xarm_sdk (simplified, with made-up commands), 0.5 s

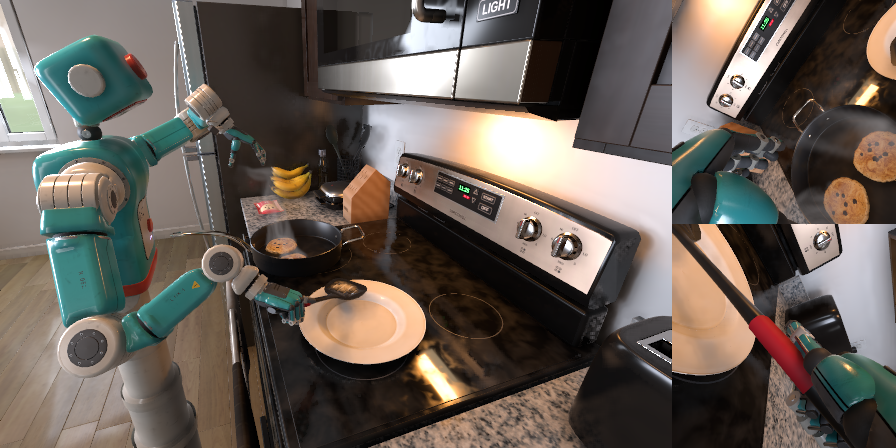R 332 -302 102, 17 -26 -95, 91 -32 25, 0, tips 43 64 51, 13 27 44, 3 26 43, -7 25 39, -15 25 37. L 307 90 299, 0 0 -100, -100 0 0, 63, tips 10 8 81, 14 -69 82, 3 -70 83, -8 -70 80, -19 -69 68. Camera 251 -741 486, 30 87 -40, 94 -33 0
right.set_servo_cartesian([331.9, -302.0, 101.9, 165.1, 10.4, 67.9])
right.set_gripper_position(0)
right.move_thumb(43.0, 63.9, 51.3)
right.move_index(13.2, 26.7, 44.5)
right.move_middle(3.2, 26.3, 42.8)
right.move_ring(-6.7, 24.6, 39.1)
right.move_little(-15.2, 24.7, 36.6)
left.set_servo_cartesian([307.5, 90.2, 299.3, 179.9, 0.0, -89.9])
left.set_gripper_position(850)
left.move_thumb(9.9, 7.6, 81.3)
left.move_index(13.9, -69.4, 82.1)
left.move_middle(2.6, -69.7, 82.7)
left.move_ring(-8.3, -70.3, 80.2)
left.move_little(-18.6, -68.6, 67.6)

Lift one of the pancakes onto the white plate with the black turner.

right.set_servo_cartesian([358.7, -257.1, 155.9, 167.6, 15.0, 87.8])
right.move_thumb(42.3, 63.5, 52.2)
right.move_index(14.0, 29.0, 37.4)
right.move_middle(4.0, 28.8, 39.9)
right.move_ring(-7.4, 26.4, 37.9)
right.move_little(-17.4, 23.7, 34.4)
left.set_servo_cartesian([307.4, 90.3, 299.3, 180.0, 0.0, -89.9])
